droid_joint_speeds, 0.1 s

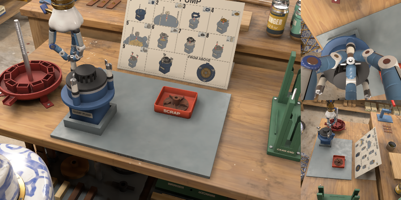R joints 13 21 21 101 -9 59 63, 507 29 1014, 1 0 -100, 62 -78 1, 15, tips 0 -15 146, 13 6 146, -14 9 146. Torso joints 538. Base. Camera -247 -452 1530, 75 24 -62, 31 -95 1

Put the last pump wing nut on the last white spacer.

[0.00, -0.01, 0.00, -0.03, 0.01, 0.04, 0.00, 0.83, 0.000, -0.053, 0.002, 0.043, 0.022, 0.000, -0.033, 0.013, 0.000, 0.000, 0.000, 0.000, 0.00]
